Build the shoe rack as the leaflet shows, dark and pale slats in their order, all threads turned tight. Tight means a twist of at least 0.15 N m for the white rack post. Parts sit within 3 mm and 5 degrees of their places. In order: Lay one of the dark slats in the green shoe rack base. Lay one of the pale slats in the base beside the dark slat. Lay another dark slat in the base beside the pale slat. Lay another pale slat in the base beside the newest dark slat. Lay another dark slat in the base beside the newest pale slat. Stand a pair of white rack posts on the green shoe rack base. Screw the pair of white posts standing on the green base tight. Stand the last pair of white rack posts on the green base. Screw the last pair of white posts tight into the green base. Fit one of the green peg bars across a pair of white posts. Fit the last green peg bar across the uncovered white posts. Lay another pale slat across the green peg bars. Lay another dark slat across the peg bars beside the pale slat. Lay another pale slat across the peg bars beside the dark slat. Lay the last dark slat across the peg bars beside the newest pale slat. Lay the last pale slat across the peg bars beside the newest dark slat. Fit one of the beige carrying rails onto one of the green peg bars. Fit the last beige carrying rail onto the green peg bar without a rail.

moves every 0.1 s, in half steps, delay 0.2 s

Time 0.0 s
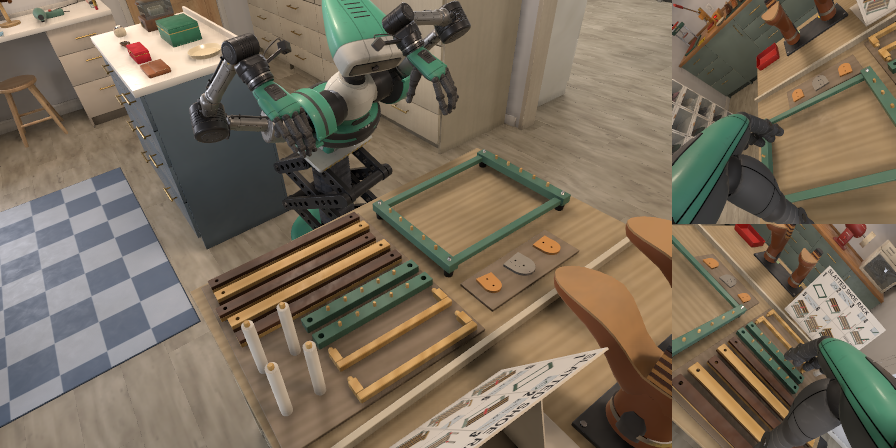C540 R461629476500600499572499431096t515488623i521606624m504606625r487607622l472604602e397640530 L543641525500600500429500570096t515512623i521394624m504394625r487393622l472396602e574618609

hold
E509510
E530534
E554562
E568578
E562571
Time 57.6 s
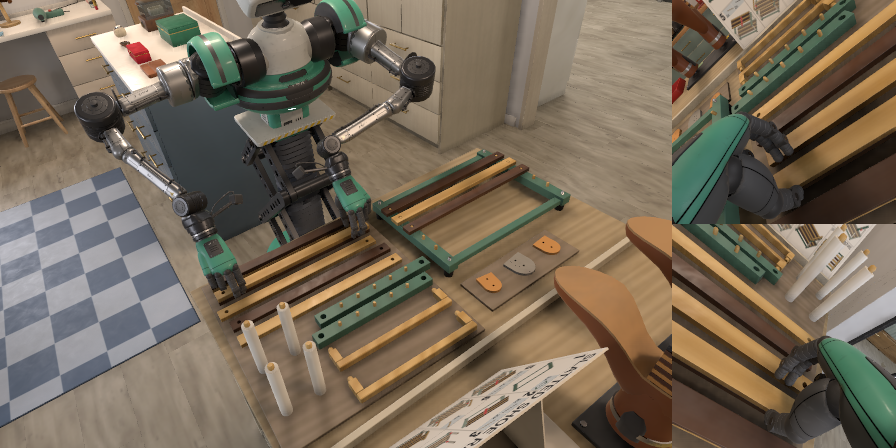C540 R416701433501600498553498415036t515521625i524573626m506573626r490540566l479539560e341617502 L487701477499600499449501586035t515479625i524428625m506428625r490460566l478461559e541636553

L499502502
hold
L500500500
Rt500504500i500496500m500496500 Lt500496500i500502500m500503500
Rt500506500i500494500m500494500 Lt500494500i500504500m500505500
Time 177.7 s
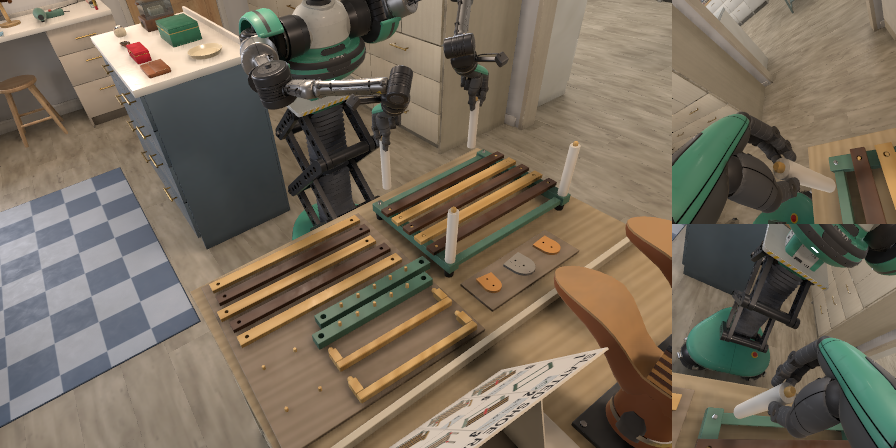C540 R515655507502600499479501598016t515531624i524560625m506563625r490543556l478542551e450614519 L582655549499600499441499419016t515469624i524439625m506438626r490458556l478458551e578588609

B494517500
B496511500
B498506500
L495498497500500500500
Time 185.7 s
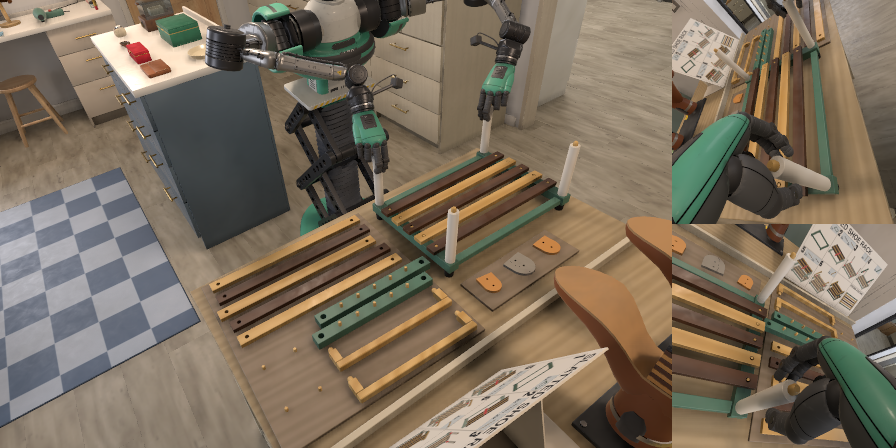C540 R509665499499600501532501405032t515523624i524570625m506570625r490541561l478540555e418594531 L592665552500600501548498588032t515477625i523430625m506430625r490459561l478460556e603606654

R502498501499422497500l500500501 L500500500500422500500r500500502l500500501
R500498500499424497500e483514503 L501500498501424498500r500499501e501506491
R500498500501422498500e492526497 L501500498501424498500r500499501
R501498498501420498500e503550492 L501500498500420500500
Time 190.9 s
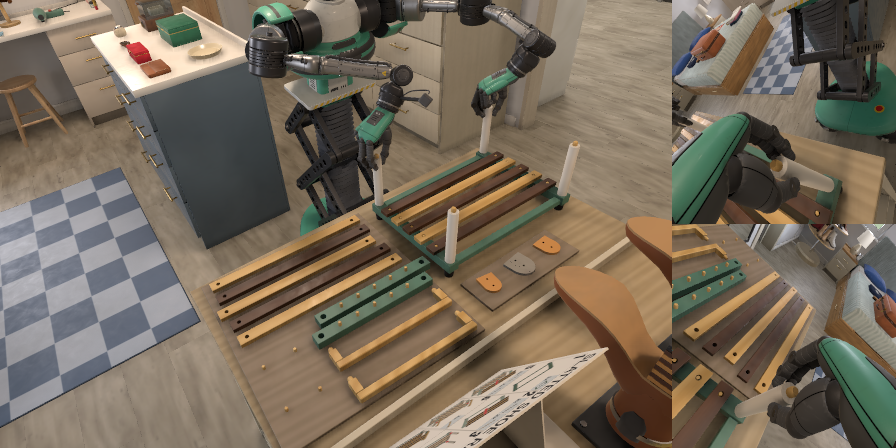C540 R508664498500600500416500445016t515529624i523559624m506562624r490543556l478542551e448599528 L592665552499600499597501475016t515469624i524437625m506438625r490457556l478458551e593612621

Rt501515495
hold
R496500502501488498500t501510497i499497499m500497499 L498498503504488498500t500491497i499503499m500503499
R496500502501452498500t500502500i500499500m500499500 L499498502502452497500t500498500i500501500m500501500
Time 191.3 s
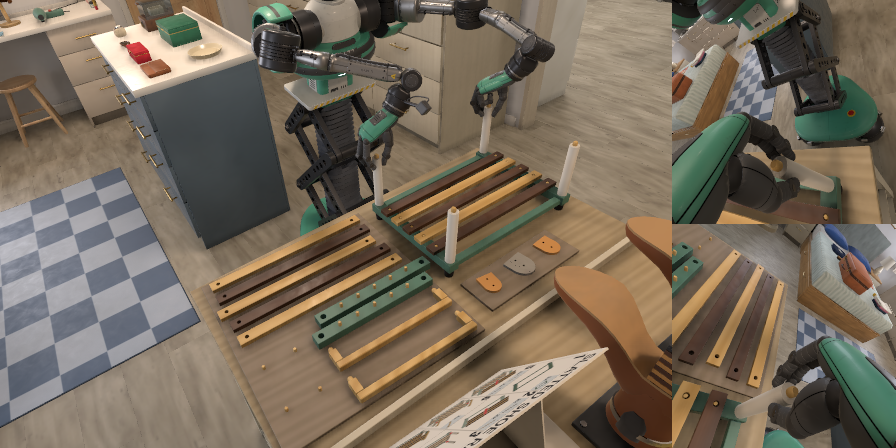C540 R508664498499600499406499466016t515529624i523559624m506562624r490543556l478542551e453598530 L592665552499600499589500454016t515469624i524437625m506438625r490457556l478458551e590612616

R497500501503418499500t500499500i500501500m500501500e446474495 L499498502501418498500t500501500i500499500m500499500e541496576
R499500502503402499500t499499500i500502500m500502500 L499498502500404500500t501501500i500499500m500499500
R501500503503400499500t498499500i500502500m500503500 L501500503500402500500t501501500i500498500m500498500
R499500502503400499500t499499500i500503500m500503500e413488500 L499500502499402497500t501502500i500497500m500498500e533492602
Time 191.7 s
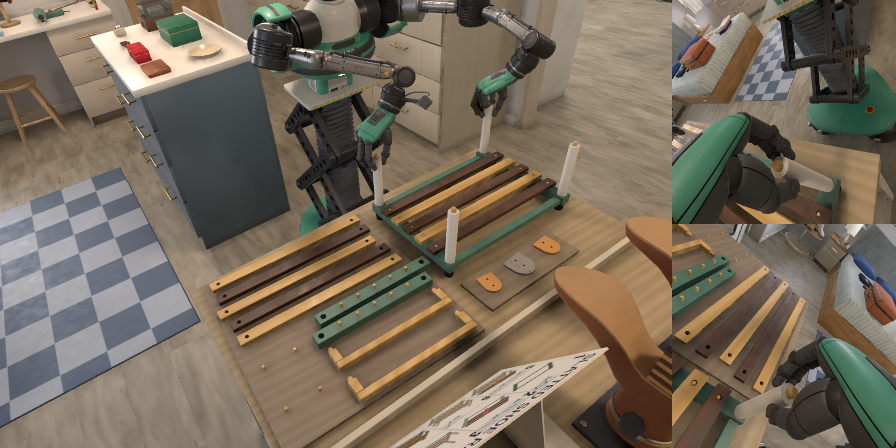C540 R508664498500600499422499438019t516527624i523560625m506562625r490543556l478542551e447595529 L591665552500600500599500485019t514471625i524437625m506437625r490457556l478458551e595612624

R499500502501400498500t499496500i500506500m500506500r500499502l500499501 L497500501499400497500t501506500i500495500m500494500r500501502l500501501
R501500503501400498500i500507501r500497503l501497503e406506507 L500498500498400499500t500505500r500502506l501502505
R502498504501402498500t500498500r500498506l501498505 L500498500497404501500t500503500i500497500r500502506l500501503e508480575
R502498504501406498500m500502501r500499504 L500500500498410499500r500500502l501502503
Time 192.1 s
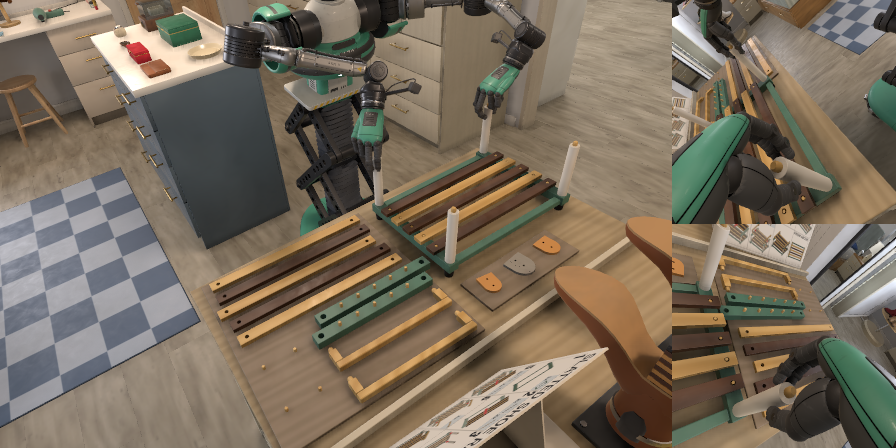C540 R508665498499600500484500401026t515525624i523564625m506566625r490542556l478541551e430593529 L591665552501600501584499555025t515474625i524433625m506434625r490458556l478458551e602611644

R502498501502410497500t500501500i500501500l500500502 L500500500498414499500r500501503l501502503
R499500502502414497500i500501500r500500502l500500502 L499500502500416500500r500501503
R500498500501416496500e458516513 L498498499500416500500
R502498501499418497500r500500502 L500500500498418499500r500500502l500500501
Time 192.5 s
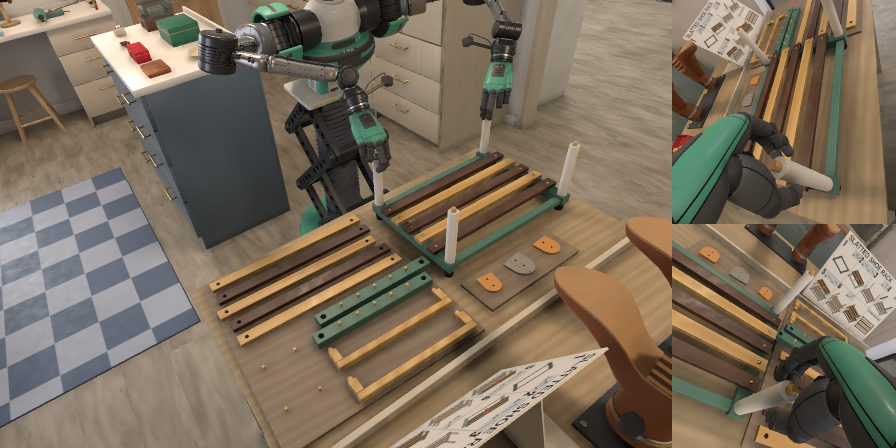C540 R508665499499600500550501414032t515523624i523569626m506570625r490540561l479539556e413596532 L592665552500600501530499595032t515477625i524430625m506430625r490460562l479461556e603607657

R503496499501420498500r500500502l500500502 L500500500498420499500l500500501
R503496499502420497500r500500502e496538495 L503498499501420498500r500499502e501494488
R501496498502418497500r500500502e508558488 L503498499501416498500l500499501
R499498497499414497500l501500501 L501500498501412498500
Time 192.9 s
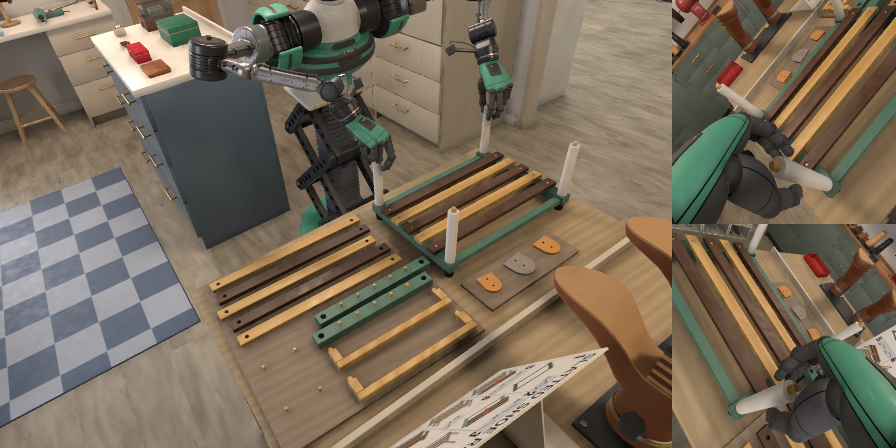C540 R508665499498600500591501458032t515523624i523570626m506571626r490540564l478539558e408600534 L591665552500600500470500596032t515477625i524430625m506430625r490460565l479462558e603604658

R498500499499408497500 L499498497501408498500
R500500500501404498500 L502500501501404498500
R502498501501402498500 L502500501501402498500e476488407
R502498501500400500500 L502500501503400499500e469482407
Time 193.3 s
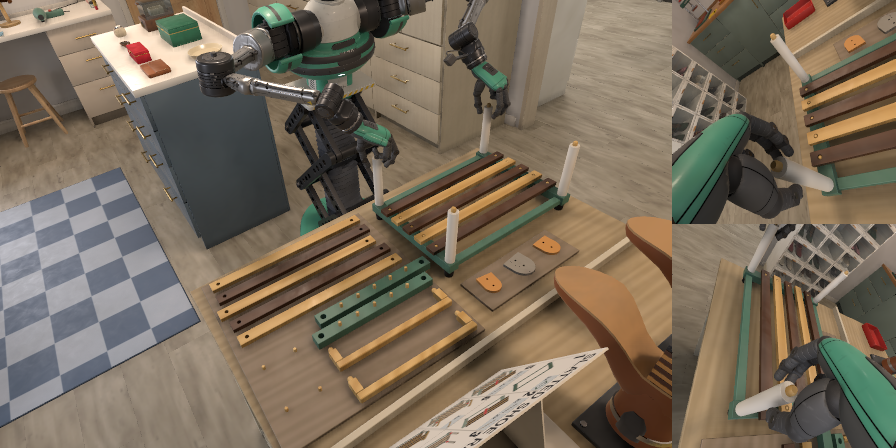C540 R508664499500600500598501521032t515523624i523570626m506571626r490540566l479539559e412609530 L592664552500600500419500559032t515477625i524430625m506430625r490460566l478461559e602602647

R500500500500400500500 L500498500503400499500
R498500499500402500500 L499500502503402499500e464500421
R497500501499402502500 L498502503503402499500e458488426
R500496500497404501500 L498498503501404498500e454476433
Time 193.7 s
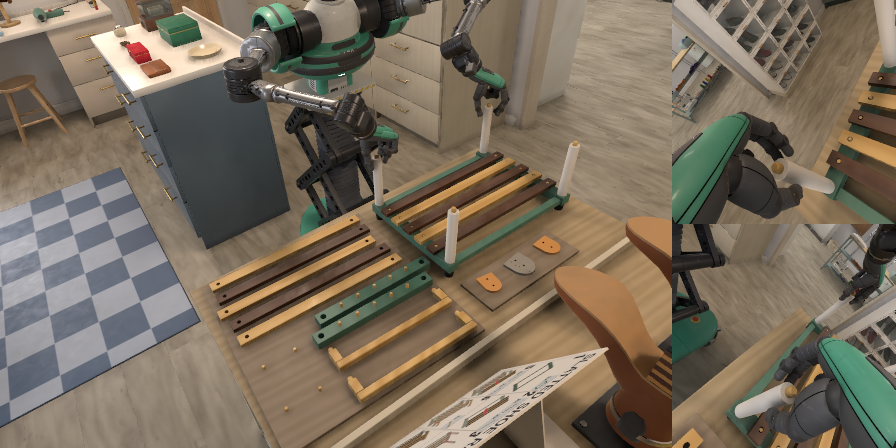C540 R508664499500600500558499581032t515523624i523570626m506571626r490540566l479539559e431613526 L592664552500600499401500489032t515477625i524430625m506430625r490459566l478461559e596600629

R500498500499436502500 L497496501501434498500
R498498499499474502500 L498496499500474500500
hold
hold
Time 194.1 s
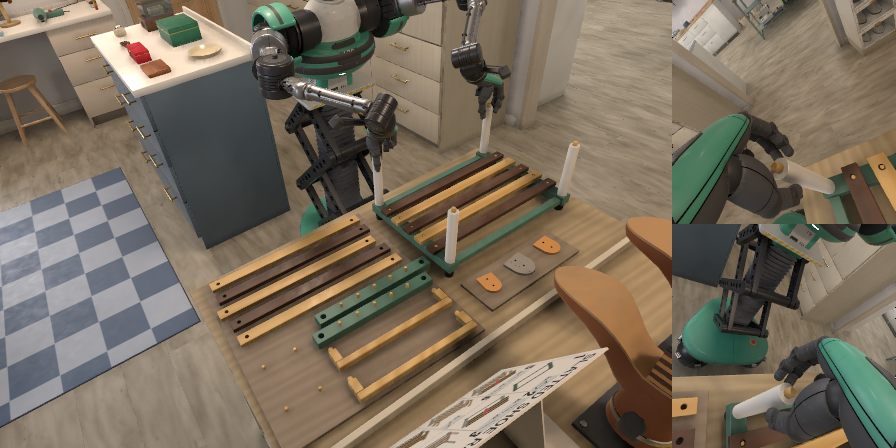C540 R508664499501600501499499600032t515523624i523570626m506571626r490540566l479539559e450612527 L592665552500600500427501432032t515477625i524430625m506430625r490459566l478461559e587597616

hold
hold
hold
R501500498 L502502501
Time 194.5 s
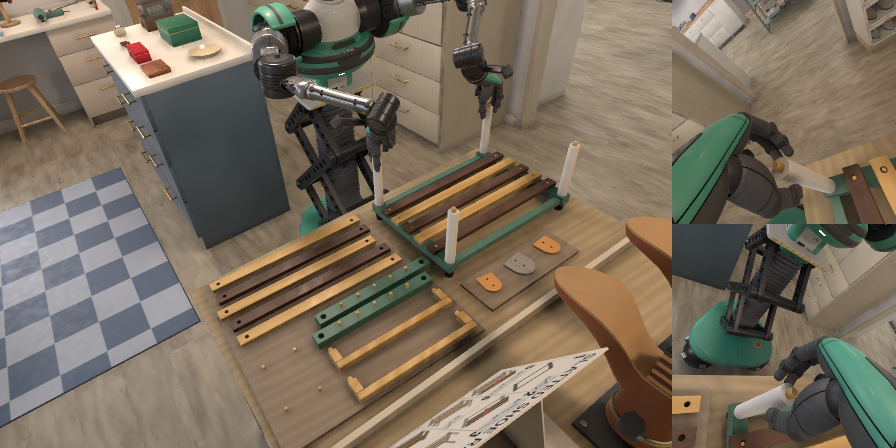C540 R508664499500600501497499600032t515523624i523570626m506571626r490540566l479539559e451612527 L591664552500600500428500430032t515477625i524430625m506430625r490459566l478461559e587598615

hold
L500500500
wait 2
R499500502t500505500i500495500m500495500 L500498500t500495500i500503500m500504500
R499498504 Lt500494500m500505500
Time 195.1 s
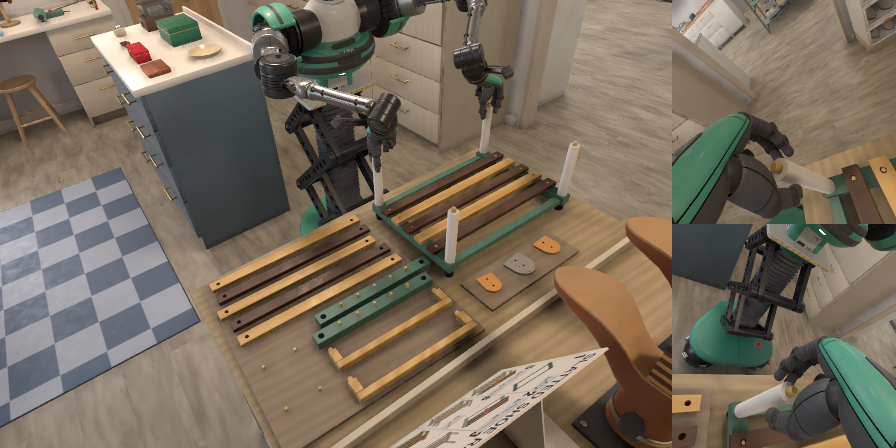C540 R508664499500600501497500600032t515523624i523570626m506571626r490540566l479539559e451612527 L592665552500600500428500431032t515477625i524430625m506430625r490459566l478461559e587598615

Rt500505500i500494500m500494500 Lt500494500i500504500m500505500
Rt500501500i500499500m500499500 L500498500t500498500i500504500m500505500
Rt501510497i500496498m500496498r500500499l500500499 Lt500500499
R500498500499508502500t502520493i499492497m499492496r500500497l500500498 L502498501500508500500i500504500
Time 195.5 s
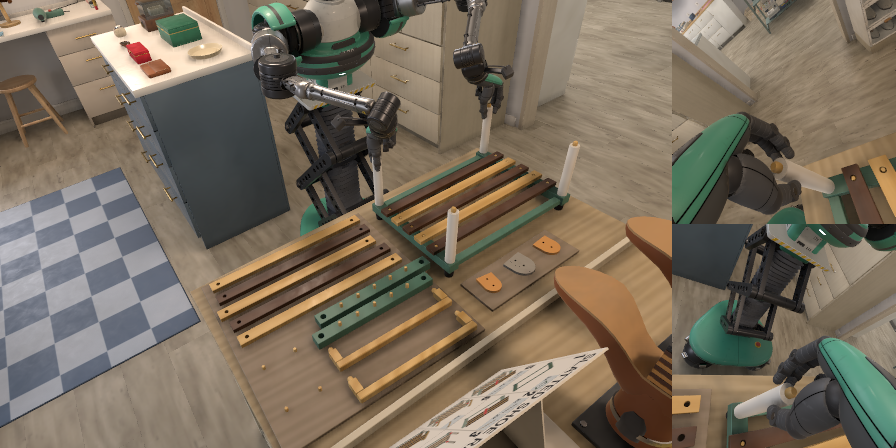C540 R508664499500600500497500600023t515527625i523564626m506565626r490540566l479539559e451612527 L592665552500600500428500431023t515473625i524434625m506435625r490459566l478461559e587598615

R500500500499540502500t503528489i498488495m499488494l501500497e460496495 L502500501500542500500t501488497i499503499m500504498r500500499e510482521
R501500503498576499500t504530488i498488496m499488495r500500497 L502500501500576500500t502479494i499506498m500507496r500500497l501500497
R501498503498594499500m500488495r500500497l501500497e399496492 L499498502500592500500
R502498504500598500500t503529488i498486496m500487495r500500497 L502498501499596502500t500479493i499505498m499508496r500500497
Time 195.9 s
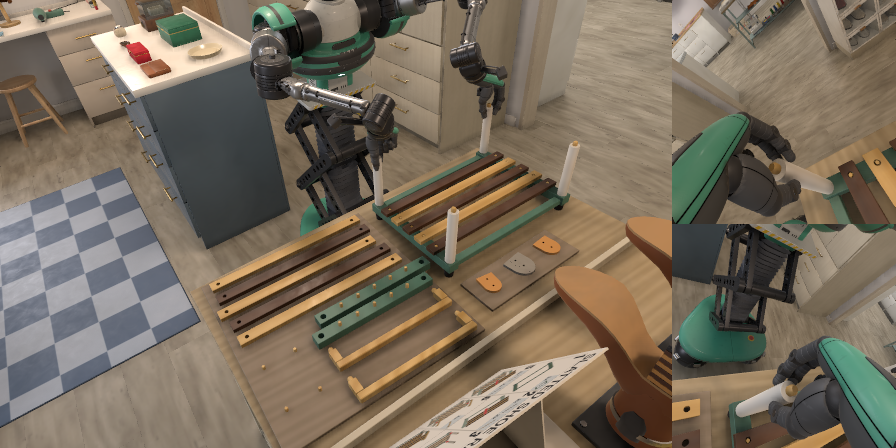C540 R508665498499600500517500599016t515531623i523561624m506562624r490540563l479539557e447612527 L592665551500600500415500447018t516471624i523439624m506438625r490459566l478461559e588596617

R503500502501598498500t503527489i498487496m500487495r500500497l500500498 L503498502499598502500t499479493i499507498m499510496r500500497l501499498e531488576
R503500502499598497500t503525490i498489496m500489495r500500497l500500498e399490514 L503500502500598500500t499477492i499508497m499511495l501499498
R503500499498598499500t502522492i499491497m500491496l500501498 L502500501500598500500t499475491i499509497m500511495r500500497l500500498
R503500499500598500500t502519493i499492497m500492497r499501498l500501498 L503500499499598502500t499476491i499508497l500500498
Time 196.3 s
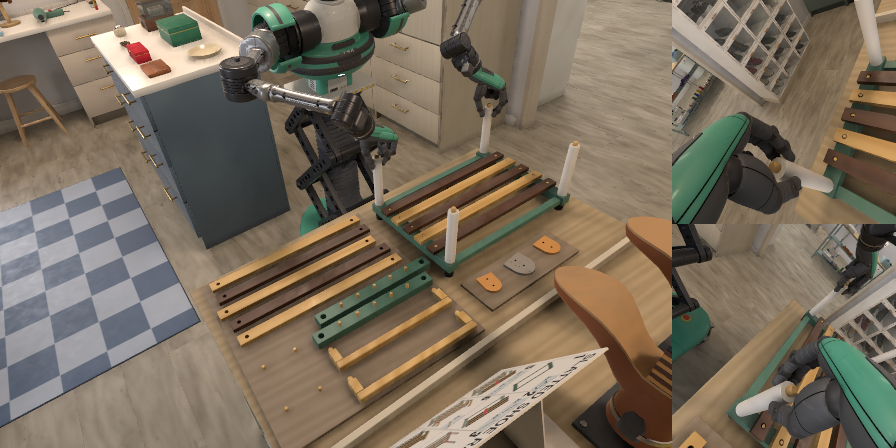C540 R508664499500600500578500562015t515531624i523561624m506562624r491540560l479539554e426612527 L592665551500600500401500516016t517469624i523439624m506438624r490460562l479460555e595593631

R503502499500594500500t501517495i499493498m500493498e441480520 L504500501499592502500t498478492i499507498m500511496r500499497l500500498e520518581
R504502498500588500500t501515495i499494498m500494498l500501499 L503500499499588502500t498480493i499506498m500510496l500499498
R502502497500584500500r500501499 L504500498499584502500t497482493i499505498m500509496r500499498
R502502497500582500500t502515496i499495499l500501499 L504500498499582502500t497483494m500509496r500499498l500499499
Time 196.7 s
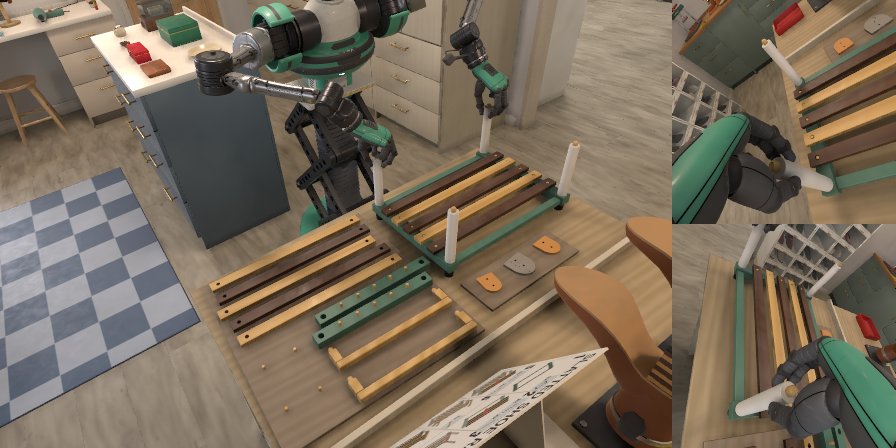C540 R508664499499600500600501496016t515530624i524561624m506562624r490541557l479540552e410608531 L591665551500600501435500576015t517469624i524439624m505438625r490459559l479460553e600595648

R502502497500582500500t502517495i499494498r500502499 L504500498499582502500t497484495i499504499m500508497l500499499
R501502496500580500500t502518494m499493497 L504500498499580502500r499499499
R501502496499580502500m499494497 L502500497499578502500t497483495r499499499
R501502496499584502500i498494498 L504500498499582502500e505540489
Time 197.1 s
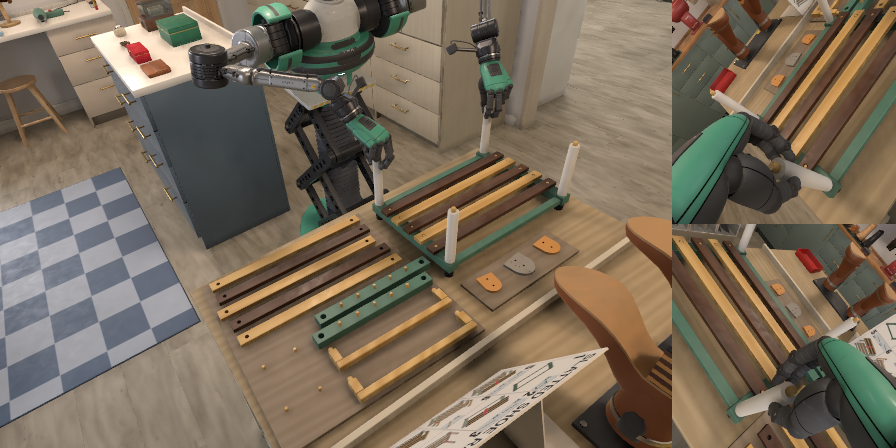C540 R509664499500600500580500440016t515530624i524560624m506562624r490542556l478541551e407604533 L591665552501600501492499600016t517469624i524439624m505438625r490458557l478459551e602599658

R501502496499588502500t503518494i498493498m500493497 L504500498499586502500
R499502494501592503500t503519493m500492497 L504502498501590503500t497485495
R499502494501596503500t503520493i499492497 L502502497501596503500t496486495i499503499m501507497
R499502494501600503500 L502500497501598503500t496487496
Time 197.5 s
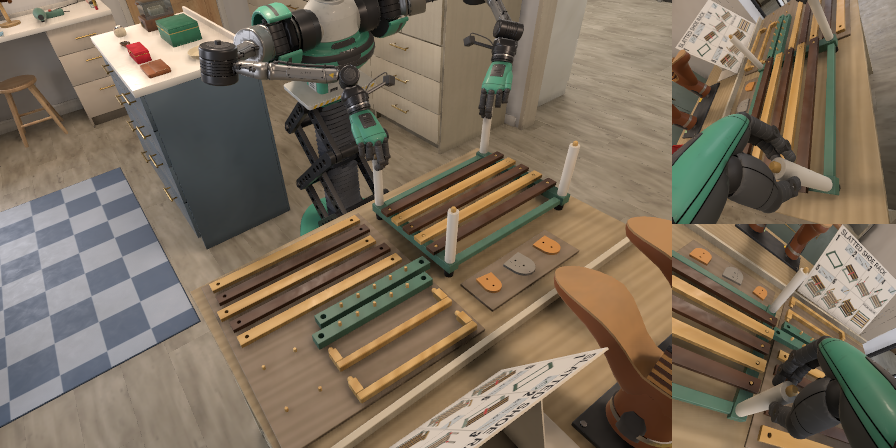C540 R509664499501600500530500405016t515531624i523561625m506562624r490543556l478541551e414602531 L592665552501600501551499586016t517469624i524439624m505438625r490457556l478458551e603606655

R499502494501600503500e597488493 L502500497501598503500e483510407
R499502494501600503500 L501500496501598503500
R496502495501600503500e588504501 L499500497502600501500t496486495i499504498
R497502498501600503500e585494509 L499498497502600501500
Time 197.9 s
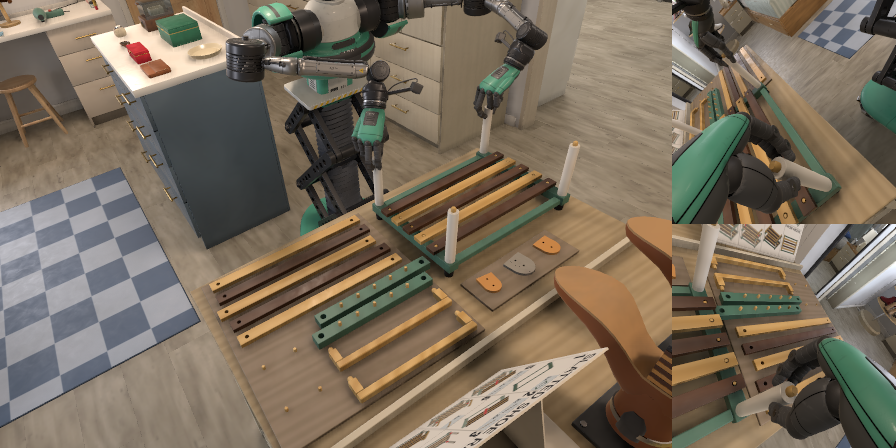C540 R509664498501600500459500409016t514530624i524560624m506562624r490543556l478541551e432600527 L592665552501600500595499531016t516469624i523438624m507437625r490457556l478458551e601610640

R497502498501600503500e584476518 L499498497502598501500m499509497
R497500498501574503500 L499498497502572501500t498483495i499506499m499511496
R498500499502534501500e532496507 L497498498502534501500t499482494i499508498m499512495
Lt499481493i499509497m500513494
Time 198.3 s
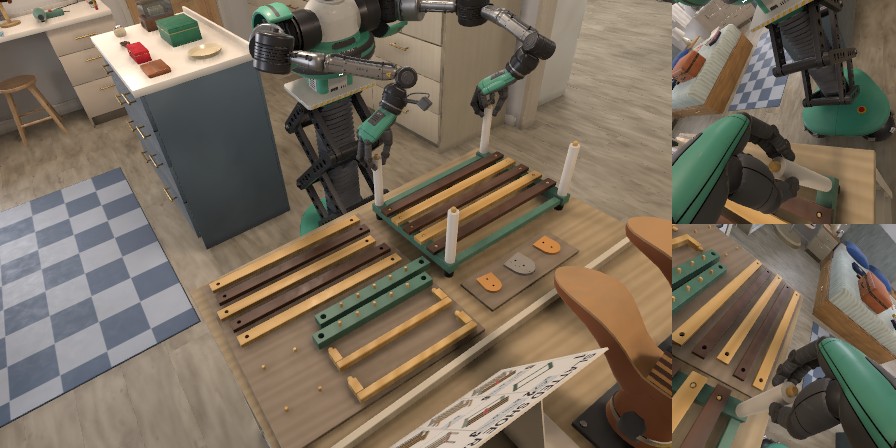C540 R509665498501600499410500457016t514530624i524560624m506562624r490543556l478541551e450598529 L592665552500600499592500461016t515468624i523438624m506436625r490457556l478458551e592611620

R497500501502502501500 Li499508497m500513495
Lt499482494i499506498m500512496
Rt504519494m500493497 L498498499t499484495m499510496
R498500499502476501500t502509498i499497499m500497499 L498498499501474498500t499492498i499503499m499505498
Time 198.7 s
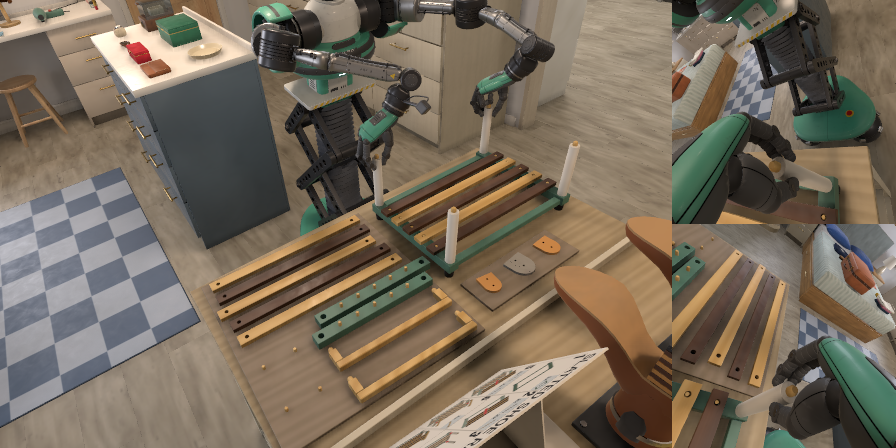C540 R509665498500600499406500465016t514530624i524560624m506562624r490543556l478541551e453597530 L592665552500600500589500454016t514469624i524439624m507437625r490457556l478458551e590612616

R498500499503436502500t499500500i500501500m500500501 L499498497501436498500t500500499i500500499m500500499e531498554
R498500499504410501500t499499500m500501500 L499498497500410500500t500501500i500499500m500499500
R499500502503402499500t499499500i500502500m500502500e427478497 L499498497498402499500t500502500i500499500m500499500e543492597
R499500502502402501500t499499499i500502500m500503499 L498500499498402499500t500502500i500499500m500499500
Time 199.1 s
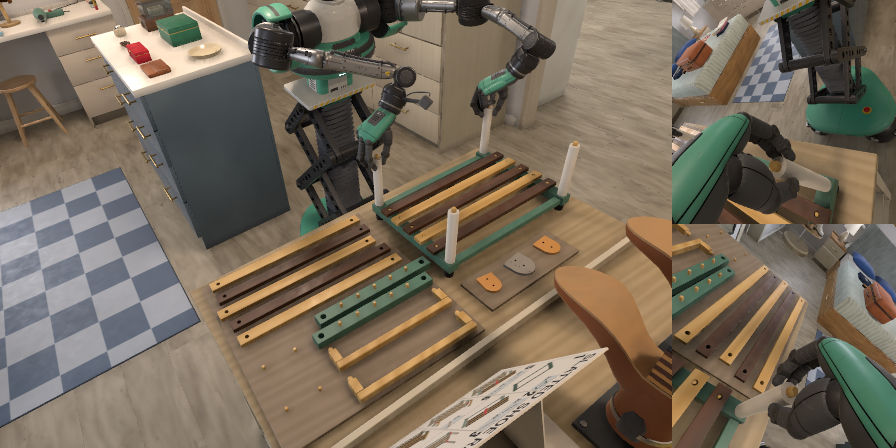C540 R509664498500600499421500438018t514528624i524561624m506563625r490543556l478541551e450596529 L592665552501600501598499483018t514470624i524438624m507435625r490457556l478458551e593611621

R499500502502402501500t500498499i500504500m500504500 L500500500497402501500t500503500i500498500m500497500
R499500502503402499500t500496500i500505501m500505501r500498503l501498502e408502504 L500500500499400502500t501505500i499494500m500495500r500502503l501502502e520488595
R499498502501400498500t501496501i500506501r500498506l500498505 L500498500500400500500i499493501r500502507l501502506
R499498502501404498500t501498501m501503501r500498506l500499504e415512513 L499498502498404499500i500496501l500500504
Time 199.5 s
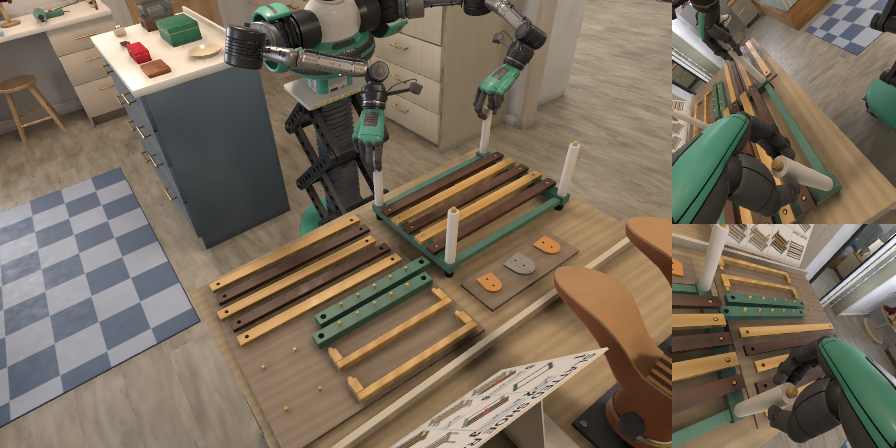C540 R509665498500600500482500402025t514526623i524564624m506566624r490542556l478541551e433593529 L592665551501600501585499553024t514473624i524435624m507433625r490457556l478459551e601610640

R497500501500410500500r500500502l500500503 L499500502498410499500r500500503l500501502
R499500502500414500500i500501500r500500502 L500500500498414499500r500500502l500500502
R500500500501416498500r500500502l500500502 L498500499498418499500r500500502e497472522
R499498497501418498500i500501500 L498500499500418500500r500500502
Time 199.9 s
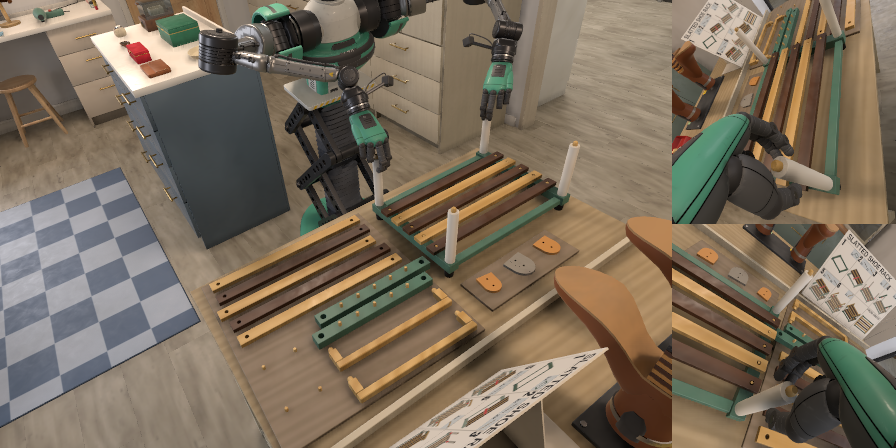C540 R509664498499600500549500413032t515523624i524569625m507570625r490540562l478540556e415595532 L592665552501600501531499595032t515476624i524430625m507430625r490459563l478460556e603606656

R499498497501420498500r500500502l500500502 L500498500500420500500r500500502l500500502e499506497
R498500499501420498500r500500502 L500500500498420499500
R501498498501418498500r500500502e502548494 L503500499499418497500
R501494498501416498500l501500501e513556487 L502494497499414497500l501500501
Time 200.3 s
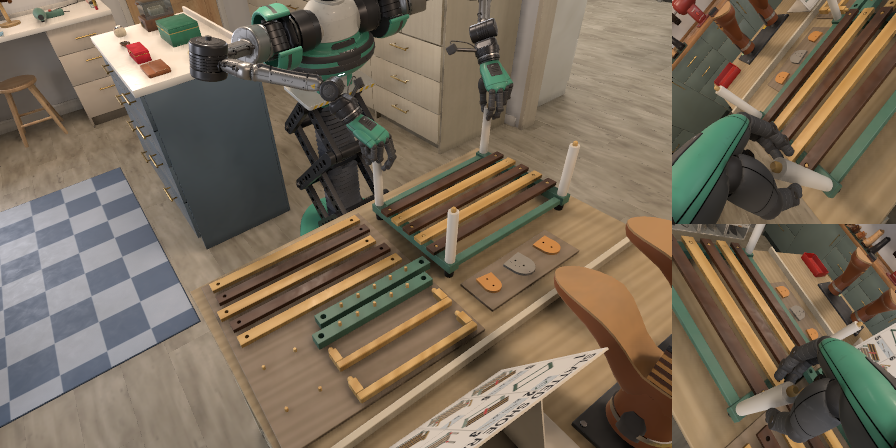C540 R508665499499600500590501457032t515523625i524570625m507570625r490540565l478540558e408599534 L591665552500600501472499596032t515476624i524430625m507430625r490459565l478460558e603603658

R497500501503412499500 L501500498501410498500
R498500499501406498500 L500500500501406498500
R500500500501402498500 L502500501501402498500
R500500500500402500500 L502500501503402499500e476490414
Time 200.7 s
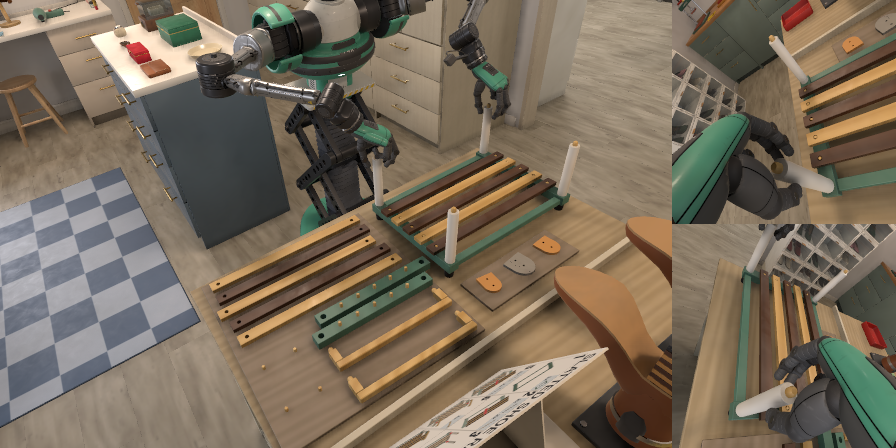C540 R508664499499600500598501519032t515523625i524570625m507570625r490540566l479539559e411609531 L592664551500600500420500560032t515476624i524430625m507430625r490459566l479460560e602602649

R500500500500402500500 L502500501503402499500
R500498500500402500500 L501498503501400498500e466500417
R499500502500402500500e607494499 L498500503503400499500e461492421
R498498499499402502500 L499500502503402499500e452474424
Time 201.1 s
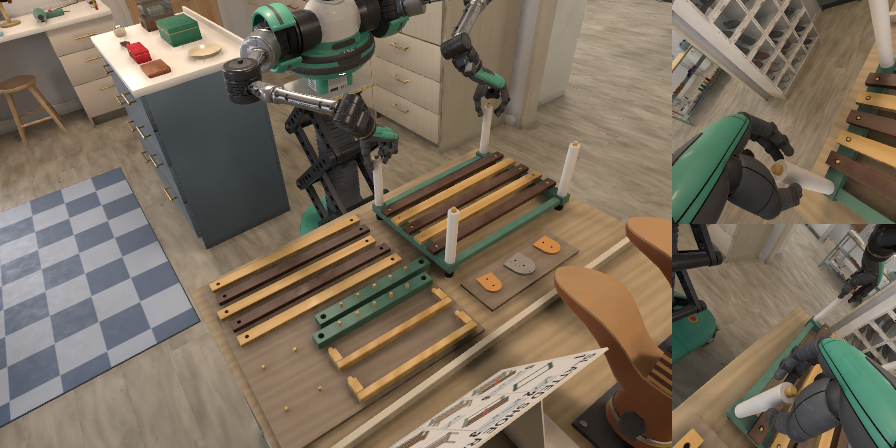C540 R508664499500600501560499580032t515523625i524570625m507570625r490540566l479539559e428613527 L592665551500600500400500491032t515476624i524430625m507430625r490459566l479460560e597601631

R498496499499414502500 L497498501501414498500e455474441
R498498499499450502500 L497496501500450500500
L499496502
hold
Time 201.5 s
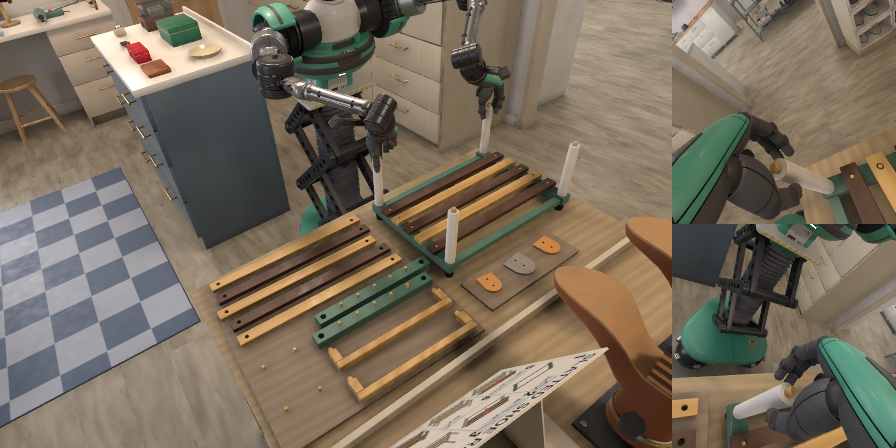C540 R508664499501600502499498600032t515523625i524570625m507570625r490540566l479539559e449612527 L592665551501600500427501432032t515476624i524430625m507430625r490459566l479460560e588597616

hold
R500498500
Rt500502500m500498500 Li500501500m500501500
Rt500506500i500496500m500494500 Lt500496500i500505500m500505500
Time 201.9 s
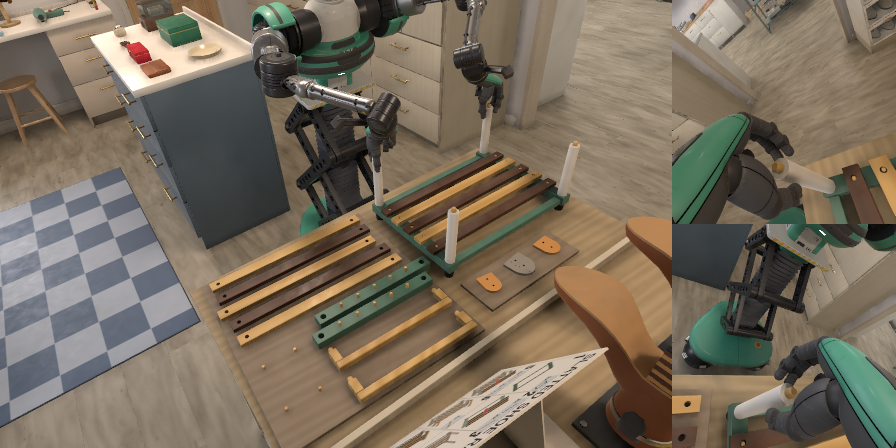C540 R508664499500600501497499600032t515523625i524570625m507570625r490540566l479539559e451612527 L592665552500600500428500430032t515476624i524430625m507430625r490459566l479460560e587597615

R500498500 L502498501
Rt500505500i500496500m500494500 Li500505500m500505500
Rt500500499i500496501 Lt500497500i500505500m500505500
Rt500499500i500496501 L500500500t501495499i499502499m500502499
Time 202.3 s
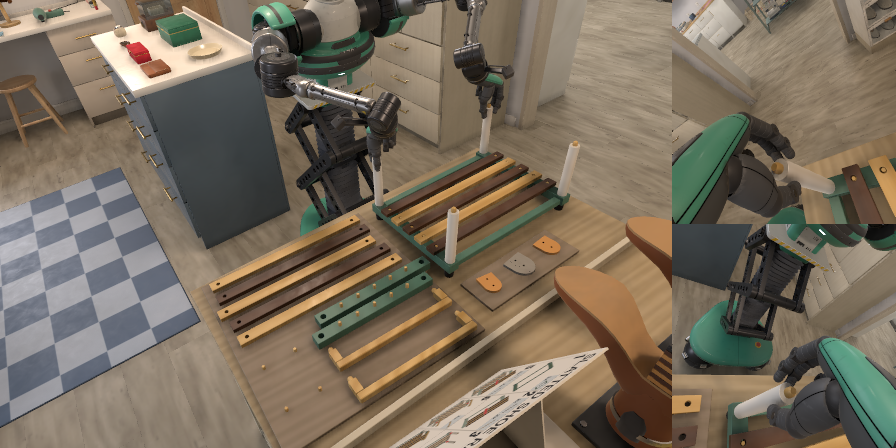C540 R508664499500600501497499600023t515527625i524567625m507565626r490540566l479539559e451612527 L592664552500600500428500431024t515474624i524434625m507434625r490459566l479460560e587597615

R499498502498502499500t500504499i499500500m500498499 L500500500500502500500t502483495i498507497m499507496r500500498l500500498
R500500500497530501500t501515497i499496498m499493497r500500498l500500499 L500500500500530500500t503472490i498511496m499511495r500500497
R502500501499568502500t501516496i499495498m499492497r500500497l500500497 L502500501500566500500t503470488i498512496m499512494l501500497e520476538
R501500503500590500500t501513496i500496498r500500497 L503498502500590500500t503470487i498512495m500513494r500500497
